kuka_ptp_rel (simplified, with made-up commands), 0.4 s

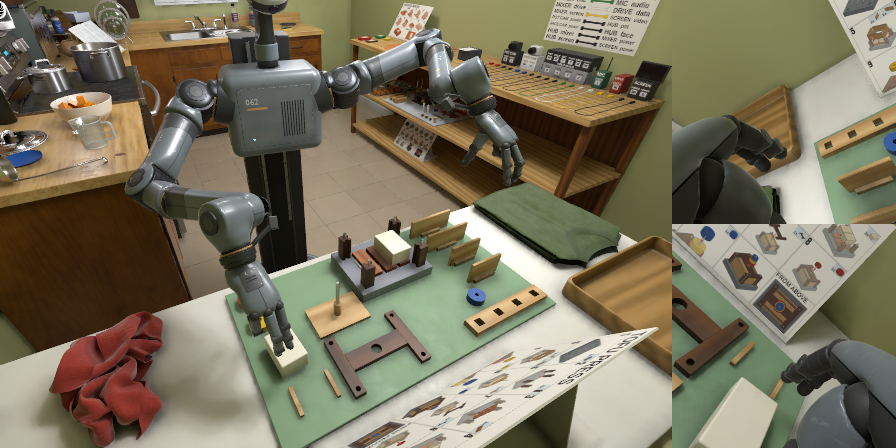R joints 51 38 -40 86 44 -71 28, 708 -143 108, -1 -2 -100, 96 27 -1, 96, tips 17 -13 122, 29 106 123, 6 107 125, -13 41 67. L joints 55 112 -52 122 77 -62 61, 541 437 260, 0 0 -100, -91 -41 0, 96, tips 17 13 122, 29 -106 123, 6 -107 125, -13 -40 66. Torso joints 619. Camera 1155 -155 672, -76 25 -60, 31 95 0

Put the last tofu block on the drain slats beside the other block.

R: PTP_REL {A1 0.95, A2 -3.95, A3 -2.30, A4 -5.59, A5 -1.53, A6 3.41, A7 -0.41}
L: PTP_REL {A1 -0.60, A2 0.40, A3 -0.61, A4 -0.33, A5 -0.21, A6 1.30, A7 -0.35}
